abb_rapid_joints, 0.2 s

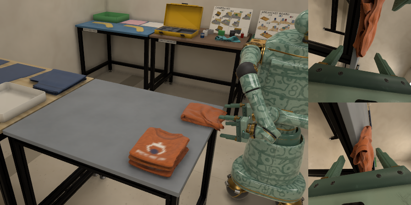R joints 109 0 -145 70 156 -155 -45, 542 -280 5, -14 -97 -20, 0 -20 98, 88. L joints 66 -1 -88 89 26 -15 121, 418 -280 6, 14 -97 -19, 1 -19 98, 88. Torso joints 183. Base. Camera 1683 -126 686, -81 -36 -45, -42 91 3
T_ROB_R: MoveAbsJ [109.2,0.4,-144.9,70.1,155.6,-154.9,-45.2], vmax, fine, tool0;
T_ROB_R: g_MoveTo 87.6;
T_ROB_L: MoveAbsJ [66.1,-0.6,-88.3,88.7,25.7,-15.5,121.5], vmax, fine, tool0;
T_ROB_L: g_MoveTo 88.2;
Set_torso [183.4];
Set_base [0.0,0.0,0.0];

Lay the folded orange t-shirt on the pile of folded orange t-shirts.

T_ROB_R: MoveAbsJ [109.3,1.2,-144.7,70.8,154.9,-154.8,-45.3], vmax, fine, tool0;
T_ROB_L: MoveAbsJ [66.0,-1.5,-88.3,87.6,25.7,-15.3,121.3], vmax, fine, tool0;
Set_base [0.0,0.1,0.0];
